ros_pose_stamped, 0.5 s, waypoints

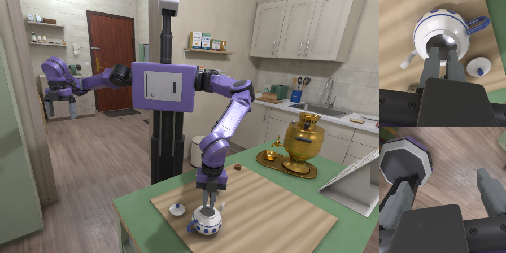R 319 -432 283, 0 0 -100, 0 -100 0, 94. L 622 248 115, 0 0 -100, 4 -100 0, 13. Base. Camera 1169 185 578, -94 -3 -34, -5 100 6
right_pose: {position: {x: 0.3188, y: -0.4317, z: 0.2829}, orientation: {x: -1.000, y: 0.000, z: -0.001, w: 0.001}}
right_gripper: {position: 0.0940}
left_pose: {position: {x: 0.6222, y: 0.2478, z: 0.1152}, orientation: {x: -1.000, y: -0.019, z: -0.001, w: 0.001}}
left_gripper: {position: 0.0135}
base: {forward: 0.0000, left: 0.0000, turn_left: 0.000}

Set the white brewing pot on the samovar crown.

right_pose: {position: {x: 0.3203, y: -0.4305, z: 0.2834}, orientation: {x: -1.000, y: 0.000, z: 0.000, w: 0.000}}
left_pose: {position: {x: 0.6220, y: 0.2494, z: 0.1151}, orientation: {x: -1.000, y: -0.027, z: -0.003, w: 0.000}}
base: {forward: -0.0001, left: 0.0000, turn_left: 0.002}
